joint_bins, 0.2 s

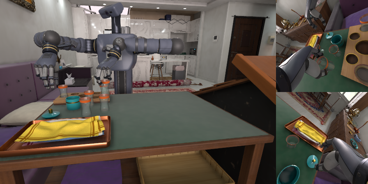R joints 96 30 -95 82 74 -57 38, 664 -91 148, 0 0 -100, 93 36 0, 64, tips 15 7 125, 24 87 126, 7 87 125, -10 40 66, -21 39 59. L joints 88 42 -87 121 58 -70 58, 495 73 128, 0 0 -100, -90 43 0, 38, tips 15 -18 124, 24 -71 125, 7 -71 125, -10 -42 56, -22 -42 51. Torso joints 577. Base. Camera 1235 387 286, -95 -17 -26, -18 98 0

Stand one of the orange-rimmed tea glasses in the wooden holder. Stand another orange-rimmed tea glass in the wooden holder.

128 128 128 128 128 128 129 170 128 128 128 128 128 128 128 128 128 128 128 128 128 128 128 137 127 133 127 140 122 125 61 128 128 128 128 128 128 128 128 128 128 128 128 128 128 128 128 128 128 128
